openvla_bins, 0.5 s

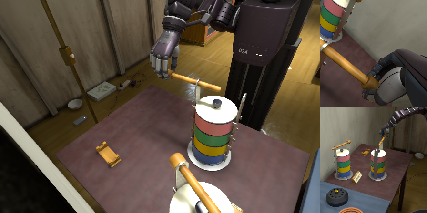R 27 -97 539, 9 74 67, -58 59 -56, 20, tips 12 22 104, 18 55 105, 3 55 106, -10 50 102, -23 52 92. Base. Camera 564, -7 -74 -67

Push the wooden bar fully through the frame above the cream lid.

132 129 126 79 104 159 16 129 127 129 128 128 128 128 128 128 128 128 128 128 128 128 128 128 128
